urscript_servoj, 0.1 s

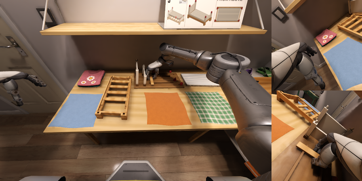R joints 82 40 -77 61 126 -65 -64, 752 -129 810, 0 1 -100, -2 100 1, 24, tips 15 30 134, 25 71 136, 7 71 135, -12 72 131. L joints -12 75 39 137 77 -89 34, 432 496 960, 0 0 -100, -100 0 0, 104, tips 9 10 133, 25 -112 135, 6 -113 135, -11 -113 131. Torso joints 576. Base. Head 0 45. Camera 136 2 1277, 70 0 -71, 0 -100 0
servoj([1.4383, 0.7032, -1.3443, 1.0564, 2.1991, -1.1409, -1.1148]) # right
rq_move(196) # right
set_thumb([0.015, 0.030, 0.134]) # right
set_index([0.025, 0.071, 0.136]) # right
set_middle([0.007, 0.071, 0.135]) # right
set_ring([-0.012, 0.072, 0.131]) # right
servoj([-0.2152, 1.3019, 0.6781, 2.3928, 1.3462, -1.5452, 0.5878]) # left
rq_move(0) # left
set_thumb([0.009, 0.010, 0.133]) # left
set_index([0.025, -0.112, 0.135]) # left
set_middle([0.006, -0.113, 0.135]) # left
set_ring([-0.011, -0.113, 0.131]) # left
set_torso([0.576])
set_base([0.000, 0.000, 0.0000])
set_head([0.0014, 0.7856])

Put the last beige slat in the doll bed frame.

rq_move(207) # right
set_thumb([0.016, 0.034, 0.134]) # right
set_index([0.025, 0.067, 0.136]) # right
set_middle([0.007, 0.067, 0.135]) # right
set_ring([-0.012, 0.070, 0.131]) # right
set_base([0.000, 0.000, 0.0004])
